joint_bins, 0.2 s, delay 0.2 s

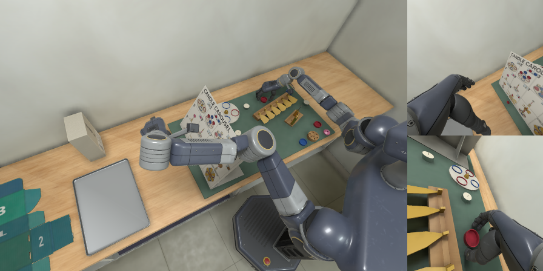R joints 64 61 -63 58 81 -71 -55, 556 -431 30, 0 0 -100, 81 59 0, 53, tips 15 13 124, 24 81 125, 6 80 125, -10 40 66, -22 39 59. L joints -8 111 75 59 -55 -107 -57, 601 289 388, 2 -23 -97, -93 35 -10, 96, tips 15 12 123, 21 -106 124, 4 -106 125, -13 -107 122, -28 -104 102. Torso joints 536. Base. Camera 297 474 981, 32 -40 -86, -74 -67 4

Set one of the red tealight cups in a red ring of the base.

128 128 128 128 128 128 128 97 128 129 128 128 127 128 128 127 128 128 128 128 128 128 128 128 128 128 128 128 128 128 255 128 128 128 128 128 128 128 128 128 128 128 128 128 128 128 128 128 128 128
